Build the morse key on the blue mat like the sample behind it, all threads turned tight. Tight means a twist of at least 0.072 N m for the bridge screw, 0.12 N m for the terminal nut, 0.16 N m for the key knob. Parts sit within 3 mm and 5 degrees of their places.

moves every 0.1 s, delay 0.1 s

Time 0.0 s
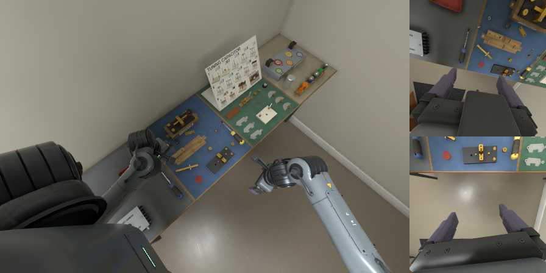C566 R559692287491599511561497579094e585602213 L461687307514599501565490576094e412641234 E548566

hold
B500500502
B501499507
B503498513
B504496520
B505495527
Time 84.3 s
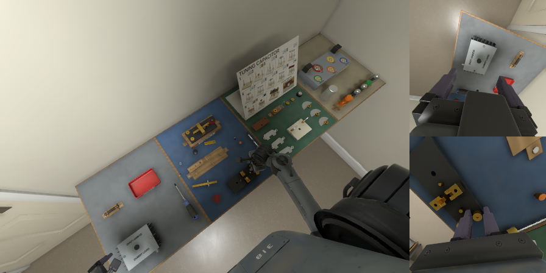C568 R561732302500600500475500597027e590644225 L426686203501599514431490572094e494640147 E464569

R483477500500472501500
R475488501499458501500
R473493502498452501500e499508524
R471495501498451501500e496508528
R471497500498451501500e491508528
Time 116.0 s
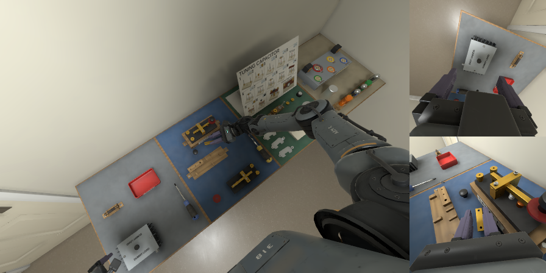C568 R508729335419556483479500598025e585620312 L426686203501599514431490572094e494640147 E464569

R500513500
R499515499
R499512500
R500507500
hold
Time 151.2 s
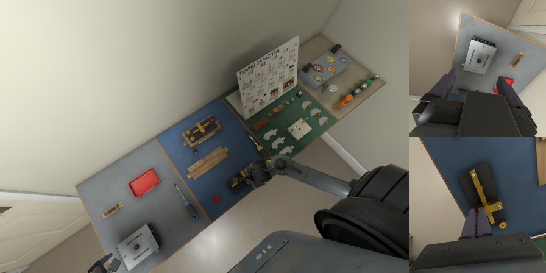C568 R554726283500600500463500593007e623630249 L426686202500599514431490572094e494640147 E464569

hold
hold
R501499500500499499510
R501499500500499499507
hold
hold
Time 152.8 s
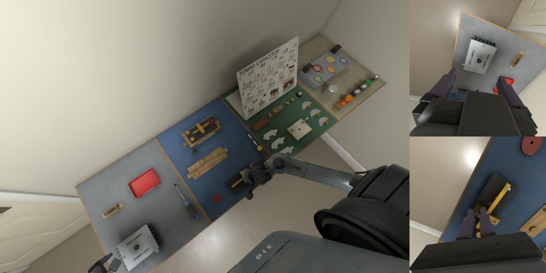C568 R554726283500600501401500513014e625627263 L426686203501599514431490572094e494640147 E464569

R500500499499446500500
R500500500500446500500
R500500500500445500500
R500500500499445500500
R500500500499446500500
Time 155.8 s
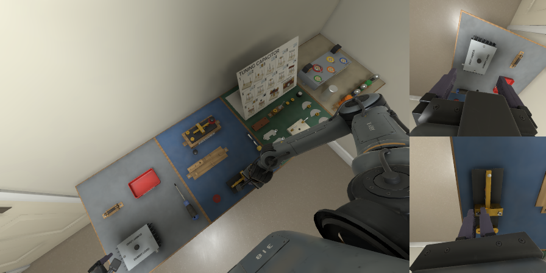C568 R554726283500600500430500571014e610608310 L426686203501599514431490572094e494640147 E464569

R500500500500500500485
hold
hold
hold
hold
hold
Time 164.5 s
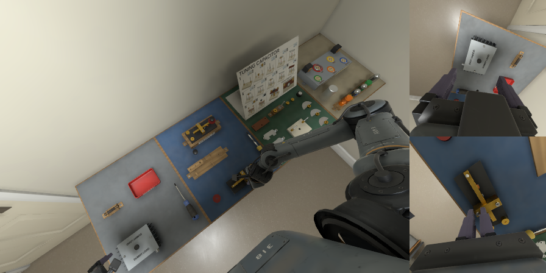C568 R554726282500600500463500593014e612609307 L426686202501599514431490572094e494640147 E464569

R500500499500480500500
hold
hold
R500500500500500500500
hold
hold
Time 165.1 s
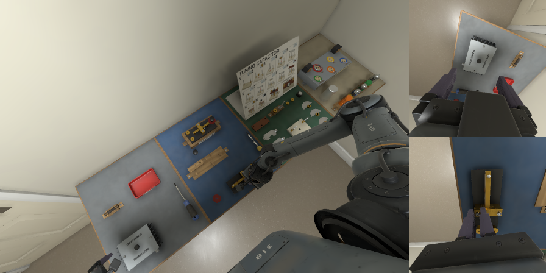C568 R554726282500600500430500572014e611609309 L426686203501599514431490572094e494640147 E464569

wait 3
R501501500
hold
R500500500
hold
R499500500500500500485
R500500500
hold
hold
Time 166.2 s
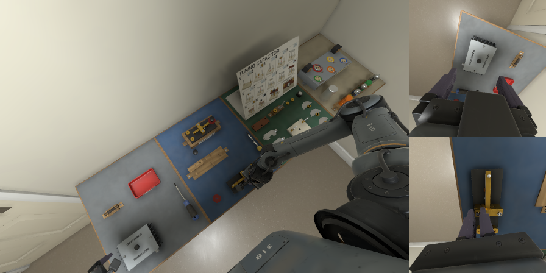C568 R554726283500600500430500572008e610609309 L426686203501599514431490572094e494640147 E464569

hold
hold
R500500500500504500500
R500500500500523500500
R500500500500544500500
R500500500500553500500
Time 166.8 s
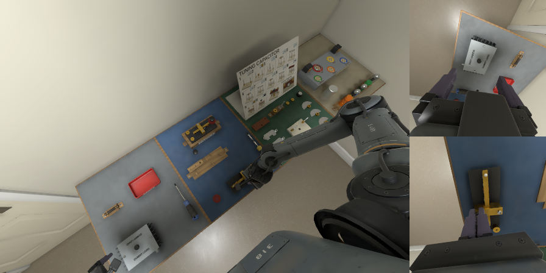C568 R554726283500600500442500582008e611609308 L426686203501599514431490572094e494640147 E464569

R500500500500554500500
R500500500500555500500
R500500500500555500500
R500500500501555500500
R500500500501555500500
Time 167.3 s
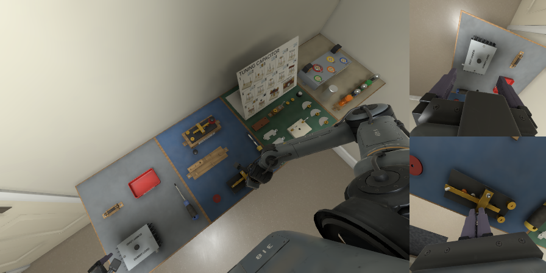C568 R554726282500600500540500592008e615611303 L426686203501599514431490572094e494640147 E464569

R500500500500555500500
R500500500500554500500
R500500500500554500500e504503493
R500500500500555500500
R500500500500555500500
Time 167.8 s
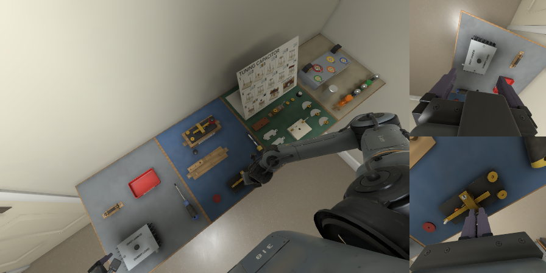C568 R554726282500600500599500511008e618613298 L426686203501599514431490572094e494640147 E464569

R500500500500554500500
R500500500500554499500
R501500500500555499500
R501500500500555500500
R501500500501554500500
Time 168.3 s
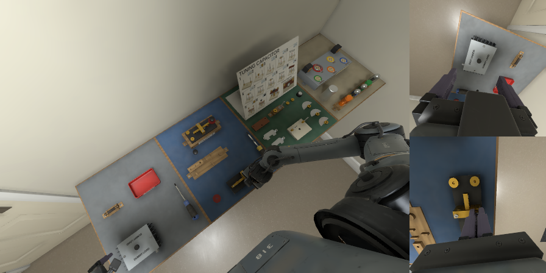C568 R554726282500600500559500419008e621616292 L426686203501599514431490572094e494640147 E464569

R501500500501554500500
R501500500500555500500
R501499500500555500500
R501499500500555500500e504507483
R500499500500554500500
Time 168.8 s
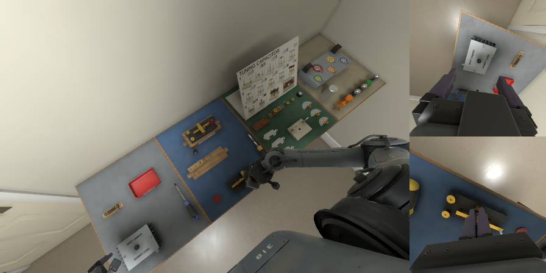C568 R554726283500600500460500408008e624620283 L426686203501599514431490572094e494641147 E464569

R500499500500554500500
R500499500500555500500
R500499500500555500500
R500499500500555500500
R500499500500554500500
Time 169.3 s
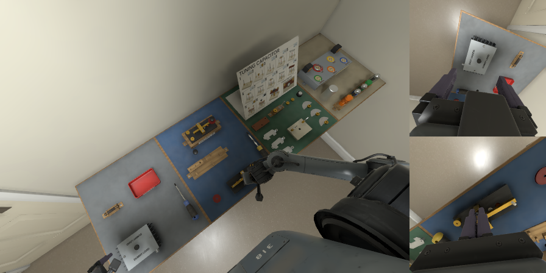C568 R554726283500600500401500489008e626624269 L426686202501599514431490572094e494640147 E464569

R500499500500554500500e493512460
R500499500500555500500
R500499500500555500500
R500499500500550500500e483510456
R500499500500531500500
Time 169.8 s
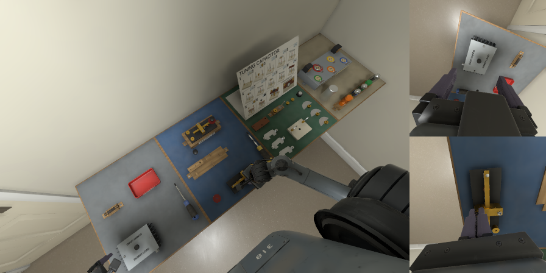C568 R555726283500600500441500581008e621631244 L426686202501599514431490572094e494640147 E464569

hold
R500499500500501500500
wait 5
R499498500
hold
hold
R499498500500500500510
R499499500500500500507
hold
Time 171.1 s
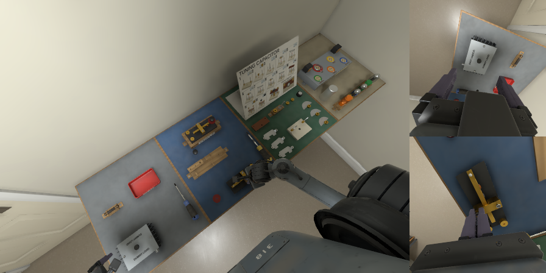C568 R554726283500600500465500594008e618633238 L426686203501599514431490572094e494640147 E464569

hold
hold
hold
R501500499500488500500e500500500
R501500500500465500500e503498507
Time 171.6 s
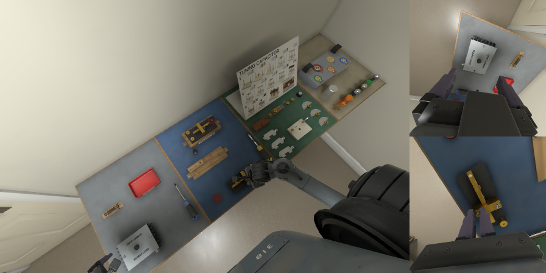C568 R554726283500600500463500593015e618633238 L426686203501599514431490572094e494640147 E464569

R500500500500450500500
R500500501500446500500
R501499501500446500500
R500500500499446500500
R500500499499445500500
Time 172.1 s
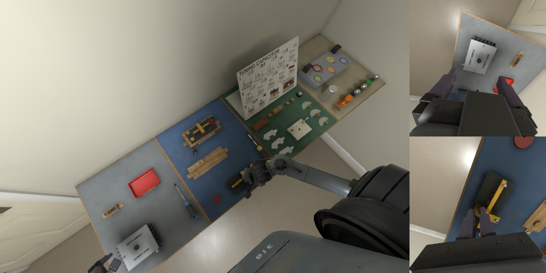C568 R554726282500600501403500524015e624629253 L426686203501599514431490572094e494641147 E464569

R500500500500446500500e504487543
R501500500500446500500
R500500500499446500500
R500500500499446500500
R500500500500446500500
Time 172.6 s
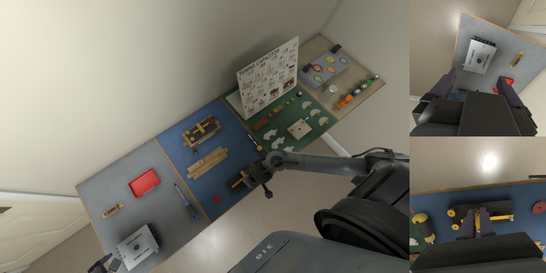C568 R554726282500600500431500428015e625622275 L426686203501599514431490572094e494640147 E464569

R500500500500446500500
R499500499499445500500
R500500500500445500500
R500500500500446500500
R500500500499446500500
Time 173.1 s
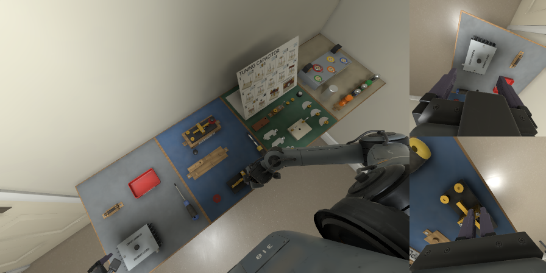C568 R555726282500600501528500404015e623618287 L426686203501599514431490572094e494640147 E464569

R499500500499445500500
R500499500500445500500
R500499500500446500500
R500500500500446500500
R500500500500445500500
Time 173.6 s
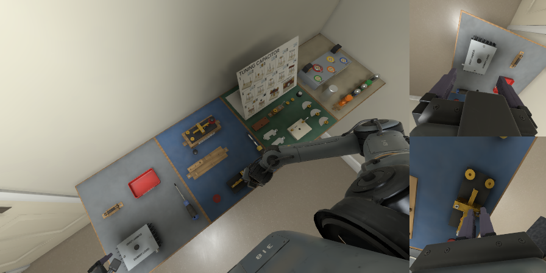C568 R554726282501600500597499476015e620615295 L426686203501599514431490572094e494640147 E464569

R500500500499445500500
R500500500499446500500
R500500500500445500500
R500500500500445501500
R500500500499445500500
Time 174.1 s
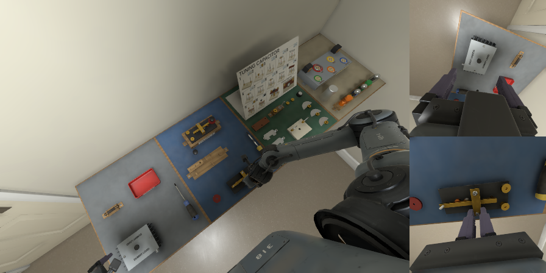C568 R554726282501600500569499572015e617613301 L426686203501599514431490572094e494640147 E464569

R500500500500445500500
R499500500500445500500
R501500500500446500500
R500500500499446500500e490494512
R500500500499445500500
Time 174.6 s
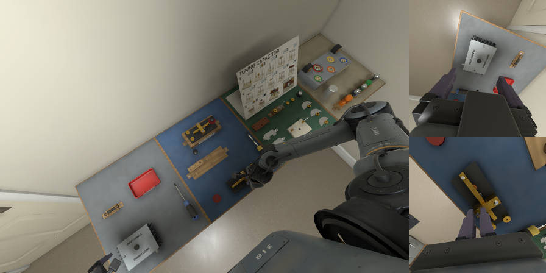C568 R555726282500600500473500596015e614610305 L426686203501599514431490572094e494640147 E464569

R499500501500458500500
R501500499500480500500
hold
hold
hold
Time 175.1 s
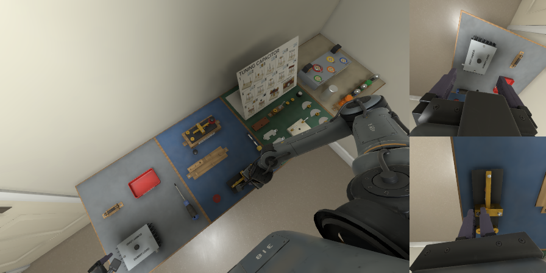C568 R554726282500600500430500572015e611609309 L426686203501599514431490572094e494640147 E464569

hold
hold
R500501500
hold
hold
hold
R500500500500500500485
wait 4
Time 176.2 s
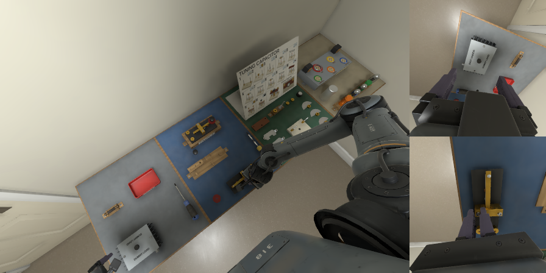C568 R554726282500600500430500572015e611609309 L426686203501599514431490572094e494640147 E464569

hold
R500500500500512500500
R500500500500535500500
R500500500500550500500
R500500500500554500500
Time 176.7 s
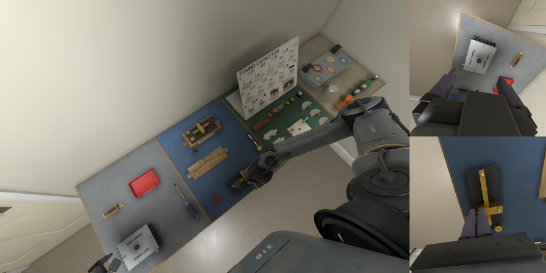C568 R554726282500600500450500587007e612609308 L426686203501599514431490572094e494640147 E464569

R500500500500555500500
R500500500501555500500
R500500500501555500500
R500500500500554500500
R500500500500554500500
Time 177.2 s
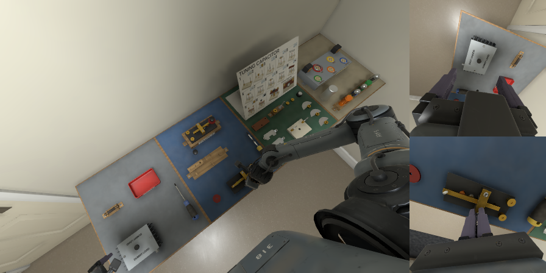C568 R554726282500600500550500587007e615612303 L426686203501599514431490572094e494640147 E464569

R500500500500555500500
R500500500500555500500e504503493
R500500500500555500500
R500500500500555500500
R500500500500554500500
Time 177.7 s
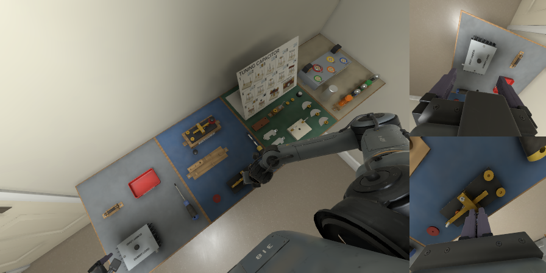C568 R554726282500600500600500500007e618614298 L426686203501599514431490572094e494640147 E464569

R500500500500554500500
R500500500500555500500
R500499500500555500500
R500499500500555500500
R500499500500555500500
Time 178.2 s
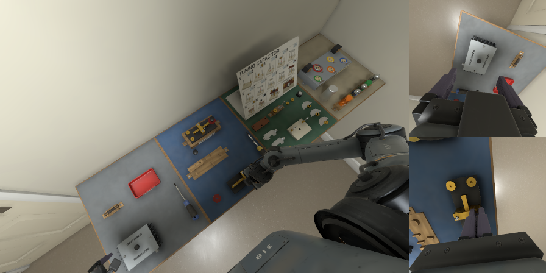C568 R554726282500600500551500414007e622616291 L426686202501599514431490572094e494641147 E464569

R500499500500554500500
R500500500500554500500
R500499500500555500500
R500499500500555500500e504508481
R500500500500554500500
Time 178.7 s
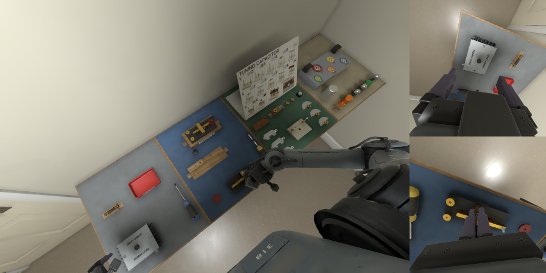C568 R554726282500600500451500413007e624620281 L426686203501599514431490572094e494640147 E464569

R500500500500555500500
R500499500500555500500
R500499500500555500500
R500500500500555500500
R500500500500555500500e495511461
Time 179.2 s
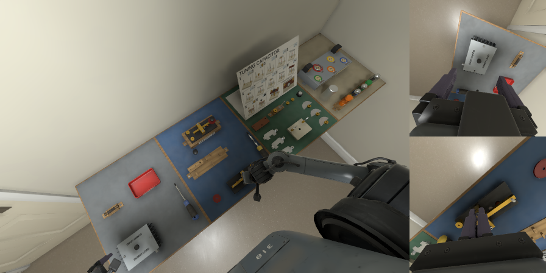C568 R554726282500600500400500499008e626625266 L426686203501599514431490572094e494640147 E464569

R500500500500555500500
R500500500501555500500
R500500500501554500500e484510453
R500500500500542500500
R500501499500520500500
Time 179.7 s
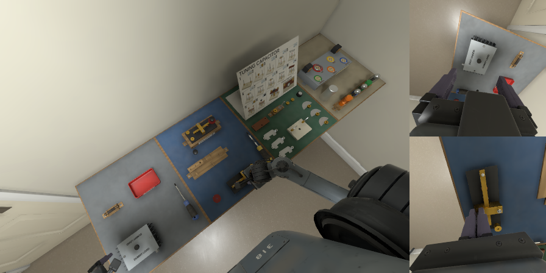C568 R554726283500600500449500586007e620632241 L426686203501599514431490572094e494640147 E464569

hold
hold
hold
R500500500500499500510
R500500500500499500509
hold
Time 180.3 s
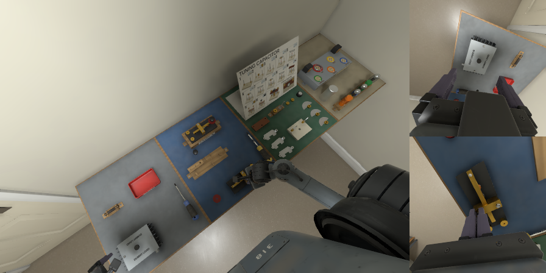C568 R555726282500600500466500594007e618633236 L426686203501599514431490572094e494640147 E464569

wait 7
R499500500
hold
hold
hold
R500490501500490500500e496502494
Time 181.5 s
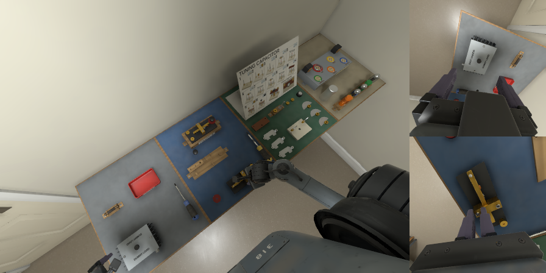C568 R554726283500600500465500594016e618633237 L426686203501599514431490572094e494640147 E464569

R499482501499478500500e491504487
R498485501500465500500e497502501
R498492502500455500500e510497525
R499496504500450499500e515494541
R499498504500450500500e514492545
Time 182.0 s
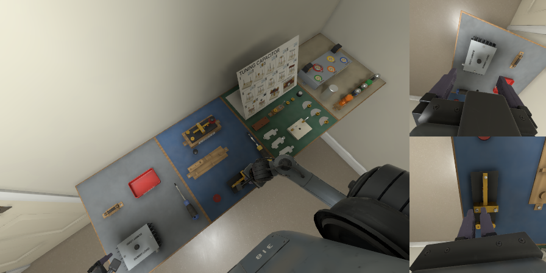C568 R554720283500600500424500565016e618633239 L426686202501599514431490572094e494640147 E464569

R498499502499450500500e512491543
R498498501499450500500
R498499503500450500500
R499500503500450500500
R498499502499450500500
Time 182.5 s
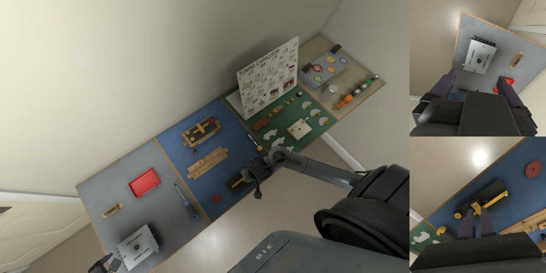C568 R553719285500600501403501474016e624628262 L426686203501599514431490572094e494640147 E464569

R498499502499450500500
R498500503499449500500
R498500503500449500500
R498499503500450500500
R498499502499450500500
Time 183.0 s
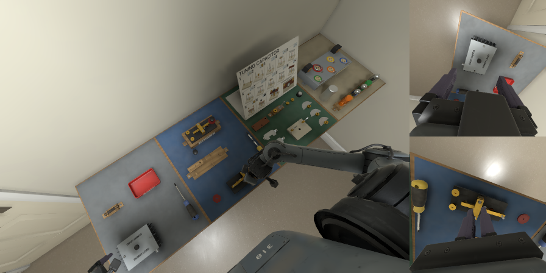C568 R552719286501600500467500406016e624622278 L426686203501599514431490572094e494640147 E464569

R498500502499449500500
R498500502500449501500
R499500503500450501500
R498500503500450500500
R498500503500449500500
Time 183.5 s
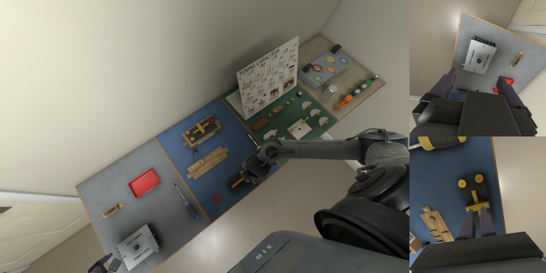C568 R551719287500600500559500419016e622618289 L426686202501599514431490572094e494640147 E464569

R498500502500449500500
R499500502500450500500
R498500502500450500500
R497500503500449500500
R498500503499449500500
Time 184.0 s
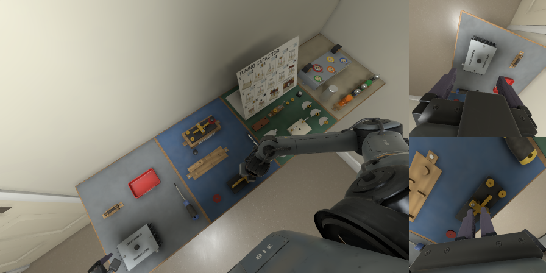C568 R550719289500600500600500503016e619615296 L426686203501599514431490572094e494640147 E464569

R498500503499449500500
R498500502500449500500
R498500502500450500500
R498501502500449500500
R498501503500449500500
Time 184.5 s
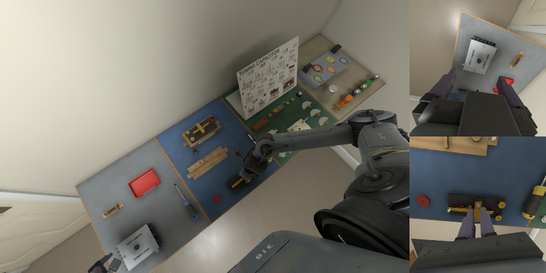C568 R548719290501600500554500584016e615613301 L426686202501599514431490572094e494640147 E464569

R498501503500449500500
R499502502499450500500
R499503502499452500500
R499507502500461500500
R498510501500474500500
